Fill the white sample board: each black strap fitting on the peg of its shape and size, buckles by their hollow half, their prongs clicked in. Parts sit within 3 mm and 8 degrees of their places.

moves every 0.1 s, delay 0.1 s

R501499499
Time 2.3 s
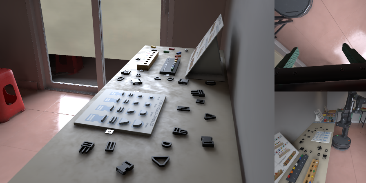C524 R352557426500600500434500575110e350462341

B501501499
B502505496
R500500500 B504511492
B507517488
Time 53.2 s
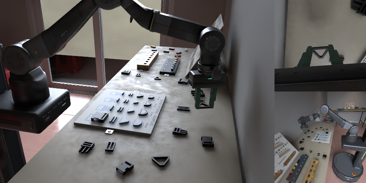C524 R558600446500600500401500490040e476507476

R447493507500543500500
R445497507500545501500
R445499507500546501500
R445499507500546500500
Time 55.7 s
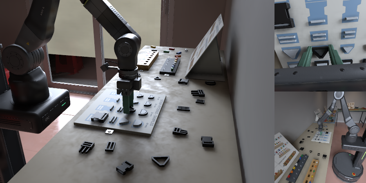C524 R491607454500600500526500597040e442474481

R499502500500500500512
hold
hold
hold
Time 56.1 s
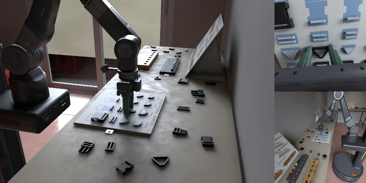C524 R491608454500600500526500597040e443474480

hold
hold
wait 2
R499492501
R500484500500501500512
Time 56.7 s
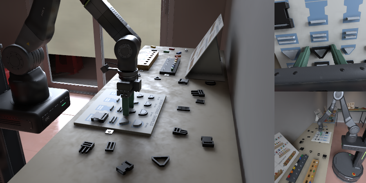C524 R491608454500600500526500597052e443474480

R502480494500504499500
R504481486500509500500
R509484473500517500500
R514488460500525500500
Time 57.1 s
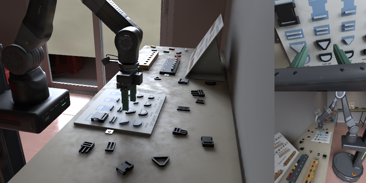C524 R493599450500600500536500593064e438472480

R517493450500530500500
R520496444500533500500
R521498442500534500500
R520500442500534500500
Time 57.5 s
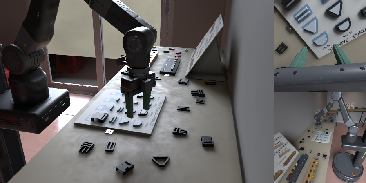C524 R501596427500600500574500567064e443476470

R520501442499533500500
R520503443499531499500
R518507449499528499500
R515511456499524500500
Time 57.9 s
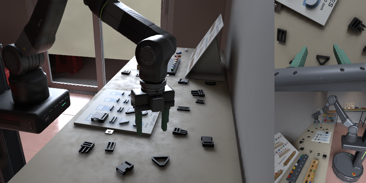C524 R511598402500600500597500523064e452487455

R511513469499516500500
R507513482499509499500
R503509493499505499500
R500506499
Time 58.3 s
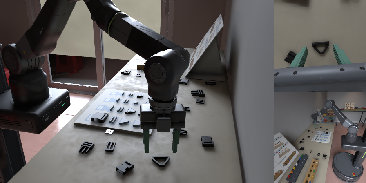C524 R515604390500600500600500501064e457498446

R500503501
hold
hold
R499499502
R499500502500499500500
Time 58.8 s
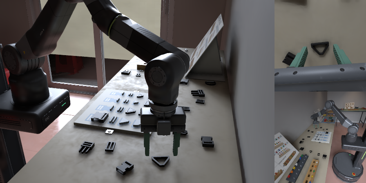C524 R515605389500600500600500501064e458499446

R499504502500498500500
R499508502500497500500
R499509502
R500508501500500500473
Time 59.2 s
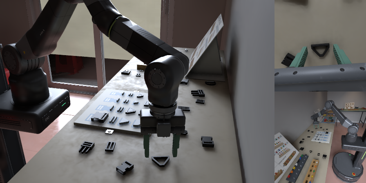C524 R515607390500600500600500503064e459500445

R500505501500500500500
R499502501
hold
hold
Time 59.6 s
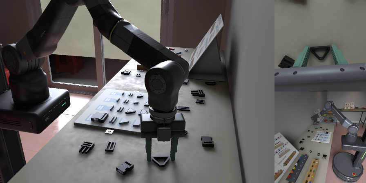C524 R515610390500600500600500504049e460501445

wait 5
R500499502
hold
hold
hold
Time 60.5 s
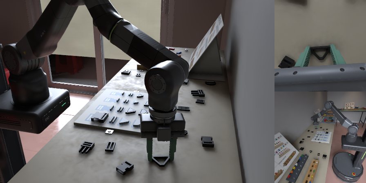C524 R515610390500600500600500504048e460501445

R499491501
R499483502
R496478506500496500500
R491478513500490500500
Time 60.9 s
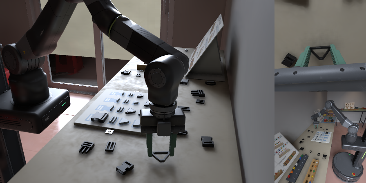C524 R515605391500600500600500505048e458499446

R484479525500482500500
R477483536500474500500
R472488545500466500500
R468493551500461500500
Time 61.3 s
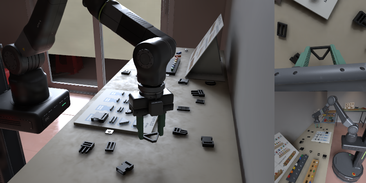C524 R507597403501600500593500537048e451488453

R467498553500459501500
R467502552500460501500
R470506547501463501500
R474509540501467500500
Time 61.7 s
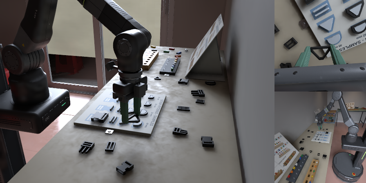C524 R494597423500600499561500579048e441476466

R482511528500477500500
R489511517500486500500
R494509508
R498506502500498500500
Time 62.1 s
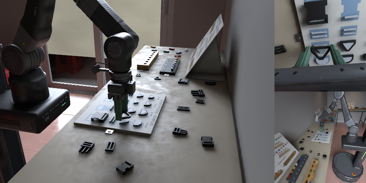C524 R486602436500600500527500596048e438473472

R499503500
hold
hold
hold
R500501500
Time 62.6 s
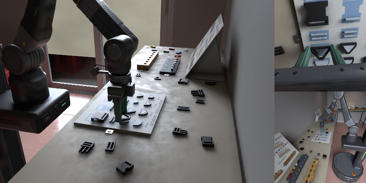C524 R486604436500600500526500597048e439473472

R500503500
R499505500
R499505500
R499504501
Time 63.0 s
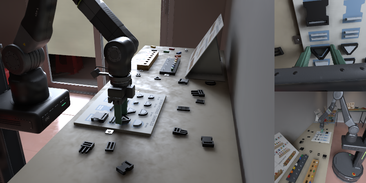C524 R486605436500600500526500597048e440474471

R499503501
R499503500
R499503500500500500512
hold
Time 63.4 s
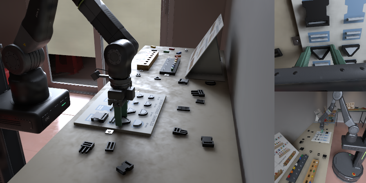C524 R486607436500600500526500597048e441475471

hold
hold
hold
hold
R499491501
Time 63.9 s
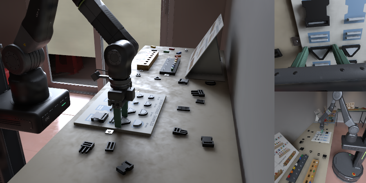C524 R486608436500600500526500597060e441475471

R500483502500500500483
R500481508
R501482516500499500500
R503484531500498500500
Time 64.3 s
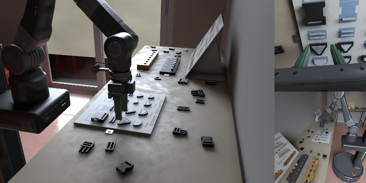C524 R486602437500600500526500597050e437472473

R506487545500497500500
R507492557500496500500
R507496564501495500500
R507498567501495500500
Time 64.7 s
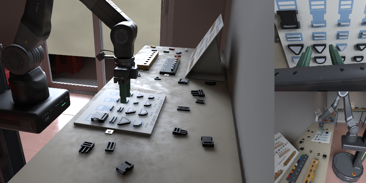C524 R489596459500600499520501598043e433469483

R508500567500495500500
R508500567500495500500
R508500567501495500500
R508500567501495500500
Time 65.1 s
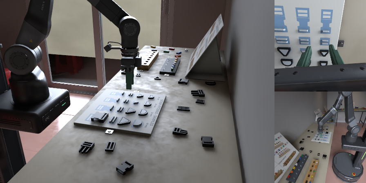C524 R492596489500600499513501599043e432468496

R508500566501496500500
R509500566501497500500
R509500567
R508502567501499500500
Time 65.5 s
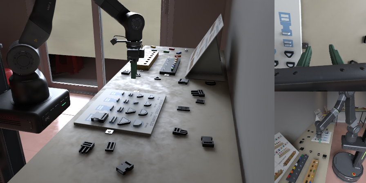C524 R496596518500600499508501600043e433470509

R508504565
R508508559
R507511551
R505513536
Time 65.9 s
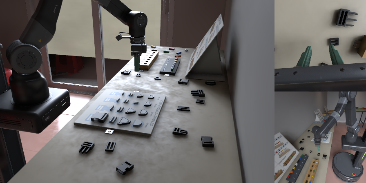C524 R499599546500600499507501600043e436475523

R503513521
R501511508
R500508502
R499503500501501499500
